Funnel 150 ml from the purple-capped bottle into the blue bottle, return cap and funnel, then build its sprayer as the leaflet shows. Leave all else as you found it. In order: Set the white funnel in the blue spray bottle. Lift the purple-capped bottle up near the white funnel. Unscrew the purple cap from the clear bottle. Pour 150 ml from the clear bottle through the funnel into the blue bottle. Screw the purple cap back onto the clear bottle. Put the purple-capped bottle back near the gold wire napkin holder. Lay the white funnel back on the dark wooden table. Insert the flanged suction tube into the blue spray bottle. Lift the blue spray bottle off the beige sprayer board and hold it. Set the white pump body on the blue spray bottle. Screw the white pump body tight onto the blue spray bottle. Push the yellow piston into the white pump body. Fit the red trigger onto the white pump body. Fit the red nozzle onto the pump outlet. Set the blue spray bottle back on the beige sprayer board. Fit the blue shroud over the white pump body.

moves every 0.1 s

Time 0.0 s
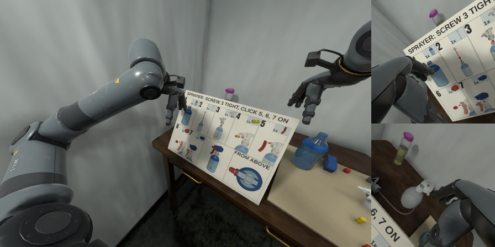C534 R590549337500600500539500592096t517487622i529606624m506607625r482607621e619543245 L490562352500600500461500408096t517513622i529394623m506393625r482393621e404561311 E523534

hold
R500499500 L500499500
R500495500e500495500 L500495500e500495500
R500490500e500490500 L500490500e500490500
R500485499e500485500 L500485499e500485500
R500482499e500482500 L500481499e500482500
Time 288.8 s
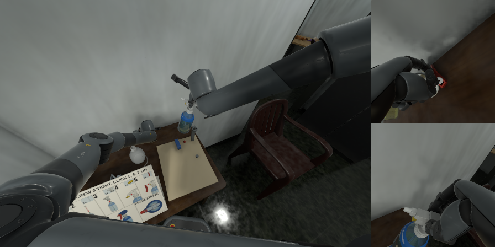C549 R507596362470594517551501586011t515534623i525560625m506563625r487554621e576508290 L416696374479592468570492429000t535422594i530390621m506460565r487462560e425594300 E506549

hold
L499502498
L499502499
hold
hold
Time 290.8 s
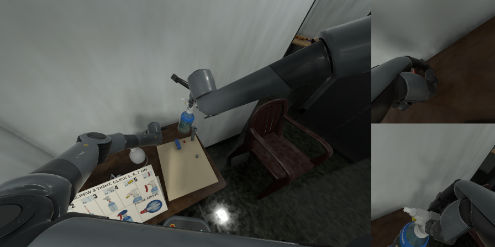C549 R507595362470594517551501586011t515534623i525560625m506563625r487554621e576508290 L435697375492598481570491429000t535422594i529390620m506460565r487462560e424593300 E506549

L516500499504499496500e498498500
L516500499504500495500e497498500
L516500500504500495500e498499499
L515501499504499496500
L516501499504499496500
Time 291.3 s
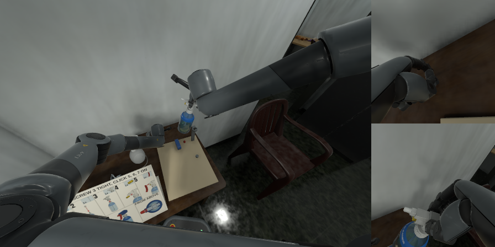C549 R507596362470594517551501586011t515534623i525560625m506563625r487554621e576508290 L444698375500599488570491429000t535422594i529390620m506460565r487462560e423593300 E506549

L513500499504500497500
L510500499503500497500
hold
L501500500
hold
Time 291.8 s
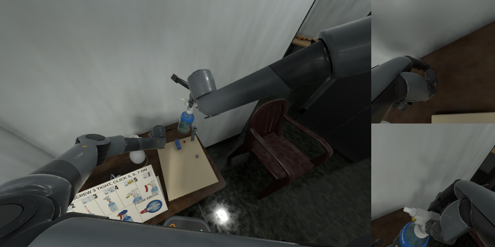C549 R507596362470594517551501586011t515534623i525560625m506563625r487554621e576508290 L447698375504600491570491429000t535422594i529390620m506460565r487462560e423594299 E506549

hold
L498495499500499500500
L496490499500498500500
L494484498500497500500
L493481497500497500500
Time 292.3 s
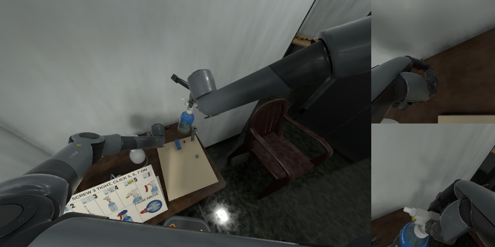C549 R507596362470594517551501586011t515534623i525560625m506563625r487554621e576508290 L445693374504600492572491431000t535422594i529390620m506460565r487462560e419592299 E506549

L491479498501496500500
L490480498500496500500e485486501
L486482497499496500500e486486501
L482484497498495501500
L477488497497495502500
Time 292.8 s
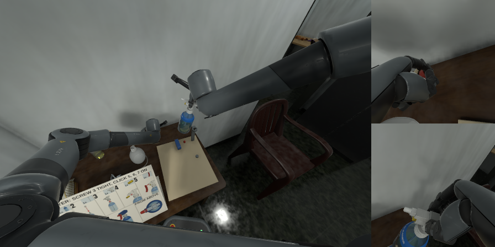C549 R507596362470594517551501586011t515534623i525560625m506563625r487554621e576508290 L438683373504600491578491438000t535422594i529390620m506460565r487462560e411585298 E506549

L476492497497495502500
L480495497498496502500
L485496498498497501500
L492498499
L497499500
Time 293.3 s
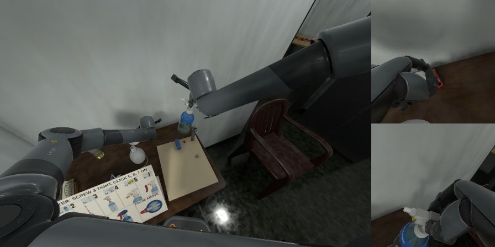C549 R507596362470594517551501586011t515534623i525560625m506563625r487554621e576508290 L430681372502599488581491442000t535422594i529390620m506460565r487462560e407583297 E506549

hold
hold
L496503504497500502500
L492508508494499504500
L488513512492499506500
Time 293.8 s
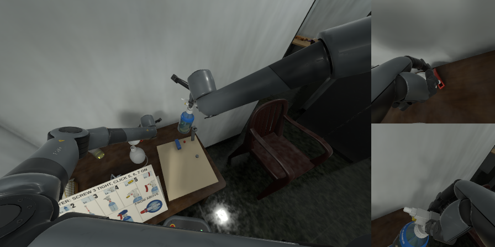C549 R507596362470594517551501586011t515534623i525560625m506563625r487554621e576508290 L427684374499598482582491443000t535422594i529390620m506460565r487462560e411584299 E506549

L485516514492499507500
L485515510494499505500
L486514503496499503500
L485513499
L487513497
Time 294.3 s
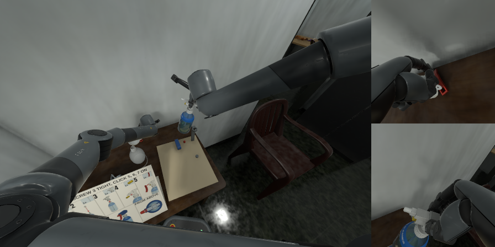C549 R507596362470594517551501586011t515534623i525560625m506563625r487554621e576508290 L418691377493596473583491445000t535422594i529390620m506460565r487462560e425591302 E506549

L489512497
L492511498
Rt506529487i499482493 L496509498
L499508497
L501506497
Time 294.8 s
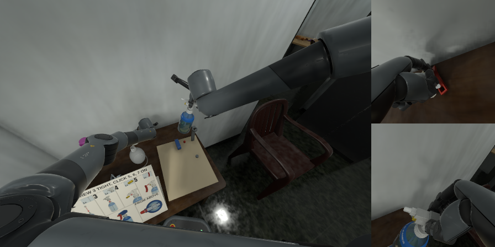C549 R507596362470594517551501586011t515534623i525561625m506563625r487554621e576508290 L416697376493596473583491445000t535422594i530390620m506460565r487462560e429595300 E506549

L503504498
L506502498i500501501
L509502498
L511502499
L511501498i500504502e500497502
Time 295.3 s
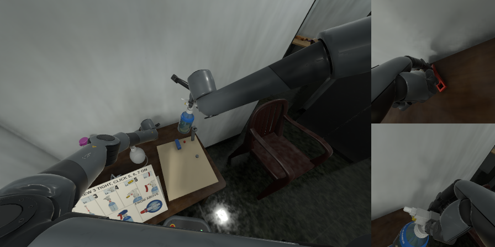C549 R507596362470594517551501586011t515534623i525561625m506563625r487554621e576508290 L419697376492596474583492445000t535422594i530386619m506460565r487462560e430596300 E506549

L512501498e499497503
L511501498e500499501
L509501498e501500500
L507502498
hold
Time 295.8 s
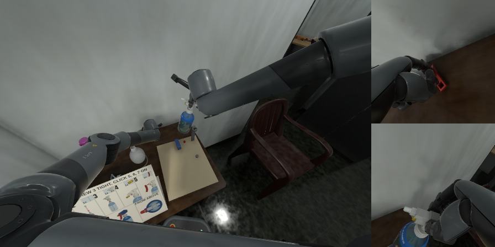C549 R507595362470594517551501586011t515534623i525561625m506563625r487554621e576508290 L423697375492596474584493445000t535422594i530387620m506460565r487462560e430595301 E506549

Li500505502
hold
Li499506502
L503501498
L506501498i499507502
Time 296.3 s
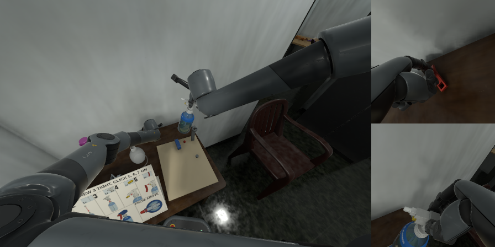C549 R507596362470594517551501586011t515534623i525561625m506563625r487554621e576508290 L423697375492596474583493445000t535422594i530388620m506460565r487462559e430595301 E506549

L509502498i499508502
L513502498
L516502497
L518502497i499507502
L519502498
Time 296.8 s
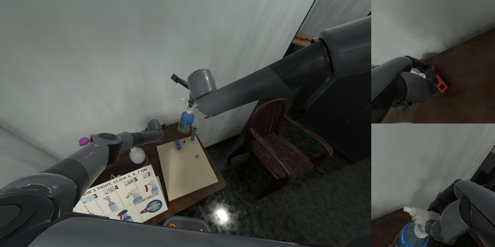C549 R507596362470594517551501586011t515534623i525561625m506563625r487554621e576508290 L429697374492596475584493446000t535422594i529391620m506460565r487462560e432595301 E506549

L519502498
L519502497i499507502
L519502497
L518501498
L513494498
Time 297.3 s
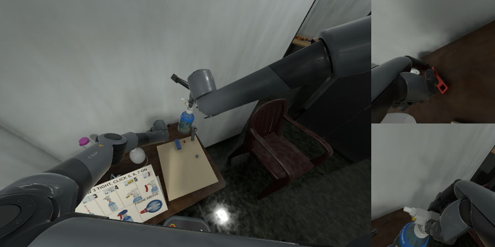C549 R507596362470594517551501586011t515534623i525561625m506563625r487554621e576508290 L438697374492596474584493446000t535422594i529393621m506460565r487462560e436596302 E506549

L506486499501501498500i499506502
L495485502507499496500i500500501e466485502
L489490502513498494500i501495499
R498499499 L486495501515497492500i501493498
L486498501516497492500
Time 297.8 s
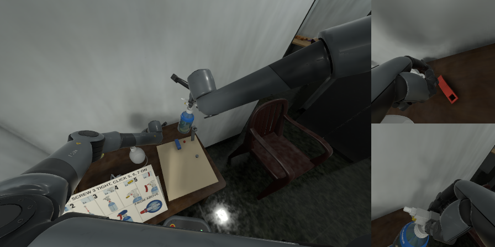C549 R506595362470594517551501586011t515534623i525561625m506563625r487554621e576508290 L435691375501600493584495447000t535422594i529392621m506460565r487462559e420590300 E506549

L487498503517497492500
R501499500 L488499503517497492500
L488500503517497493500
R501499499 L488500503516498493500
L490500502513498494500e487501489
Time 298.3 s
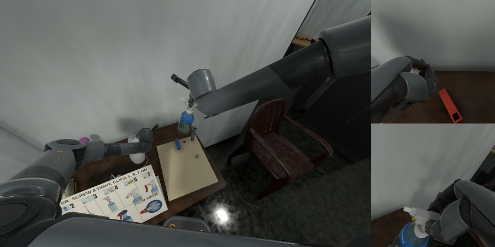C549 R507595362470594517551501586011t515534623i525561625m506563625r487554621e576508290 L428691378514596523587500450000t535422594i529390621m506460565r487462559e407591292 E506549

L493500501509498495500e492500493
L497500500505499497500
L499500500502500499500
hold
hold
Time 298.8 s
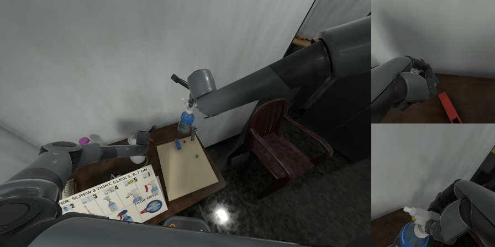C549 R507596362470594517551501586011t515534623i525561625m506563625r487554621e576508290 L427691378517594530587500451000t535422594i529390621m506460565r487462559e405591290 E506549

hold
Lt500501500
Lt500510511i500500501m500500501
Lt496535527i500502502m500499504r500500502
Lt490562531i500504503m500499505r500499504
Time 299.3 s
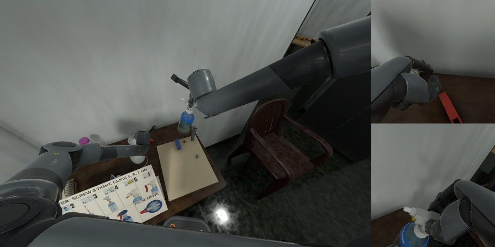C549 R507596362470594517551501586011t515534623i525561625m506563625r487554621e576508290 L427691378517594530587500451000t534440612i529391622m506460567r487462560e405591290 E506549

Lt486570520m500497508r500498506
Lt485558504m500498505r500498506
Lt490537495i500502501m500498505r500498504
hold
Lm500499502
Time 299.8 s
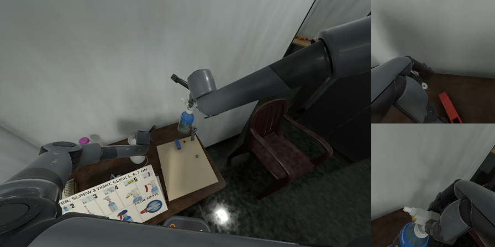C549 R507596362470594517551501586011t515534623i525561625m506563625r487554621e576508290 L427691378517594530587500451068t518511622i529395624m506457575r487460567e405591290 E506549

hold
hold
hold
hold
hold
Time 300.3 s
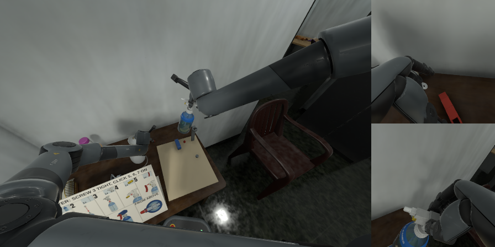C549 R507596362470594517551501586011t515534623i525561625m506563625r487554621e576508290 L427691378517594530587500451070t517513622i529395624m506456575r487460567e405591290 E506549

hold
hold
Rt504529487
hold
hold
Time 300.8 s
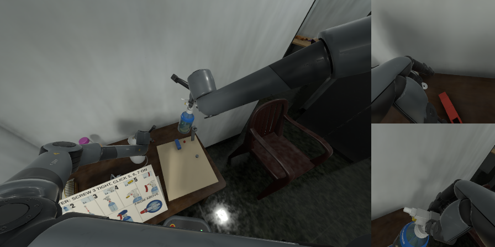C549 R507596362470594517551501586011t515534623i525560625m506563625r487554621e576508290 L427691378517594530587500451070t517513622i529395624m506456575r487460567e405591290 E506549

hold
hold
hold
hold
hold
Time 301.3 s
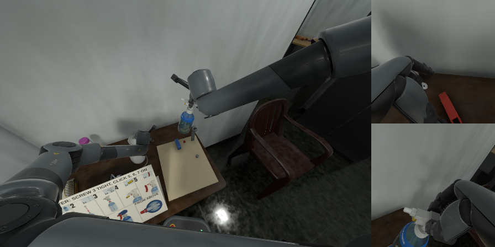C549 R507596362470594517551501586011t514534623i525560625m506563625r487554621e576508290 L427691378517594530587500451070t517513622i529395624m506456575r487460567e405591290 E506549

hold
hold
hold
hold
hold
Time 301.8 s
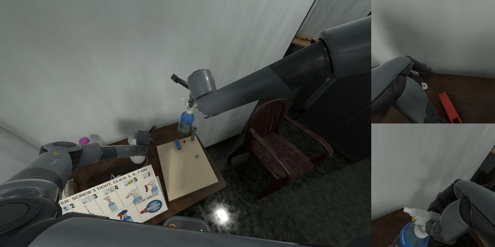C549 R507596362470594517551501586011t514534623i525560625m506563625r487554621e576508290 L427691378517594530587500451070t517513622i529395624m506456575r487460567e405591290 E506549

hold
hold
hold
hold
hold
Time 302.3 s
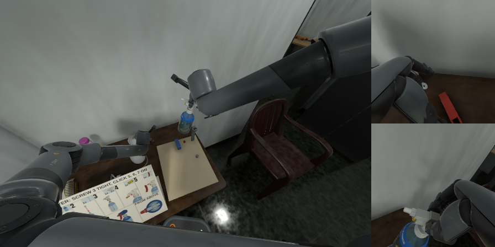C549 R507596362470594517551501586011t514534623i525560625m506563625r487554621e576508290 L427691378517594530587500451070t517513622i529395624m506456575r487460567e405591290 E506549

hold
hold
hold
hold
hold
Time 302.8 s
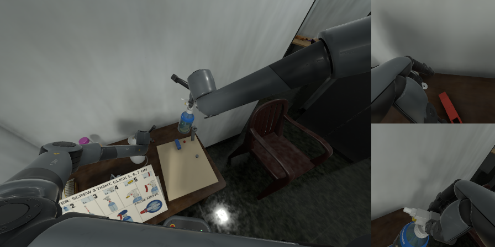C549 R507596362470594517551501586011t514534623i525560625m506563625r487554621e576508290 L427691378517594530587500451070t517513622i529395624m506456575r487460567e405591290 E506549

Rt506529487 L501500500t499498501
L503503500500497499500t499493502i499504501
L506507500501494498500
L509513501501492497500i500504501
L510515502500490497500t500497501i500503501
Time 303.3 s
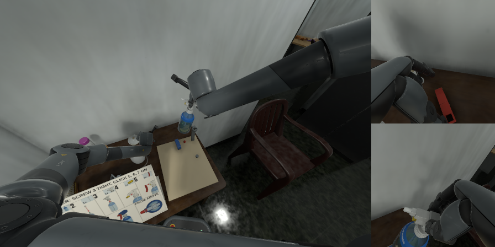C549 R507596362470594517551501586011t515534623i525560625m506563625r487554621e576508290 L430695379517593532591497459061t517506624i529399625m506456575r487460567e409595291 E506549

L508514501500492497500t500494501i499507501m500500498r500500499
L505511500501496498500t500499500i500502500m500500499
L501509500t500495501i500505501m500500499
L500508500t500503499i500498499m500500501
L500506499r500500501
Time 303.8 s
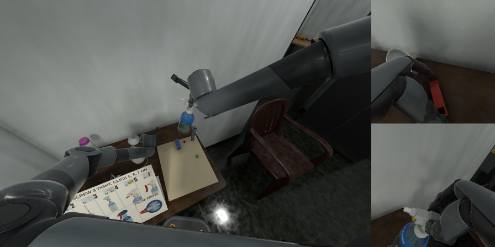C549 R507596362470594517551501586011t515534623i525560625m506563625r487554621e576508290 L432701379518593533593495465056t517503624i528404626m506456574r487460566e416600291 E506549

L500504499
hold
hold
hold
hold
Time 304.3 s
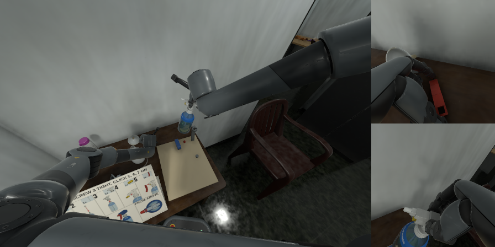C549 R507596362470594517551501586011t515534623i525560625m506563625r487554621e576508290 L432701379517593534593495465059t517505623i528402625m506456575r487460567e416600291 E506549

Lt500496500i499504500
L500500500t500494500i499506500
Li499506500
L500500500t500494500i499507500
Lt500494500i499507500
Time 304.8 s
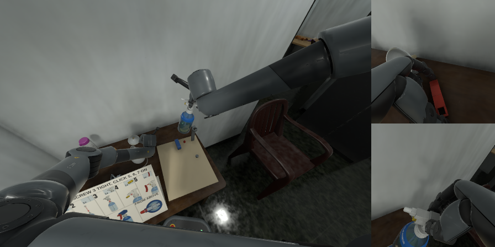C549 R507596362470594517551501586011t515534623i525560625m506563625r487554621e576508290 L432701379517593534593495465050t517499623i528408624m506456575r487460567e416600291 E506549

Lt500494500i499507500
Lt500494500i499507500
Li500506501m500500499r500500499
Lt500493501i499509501m500500497r500500497
hold
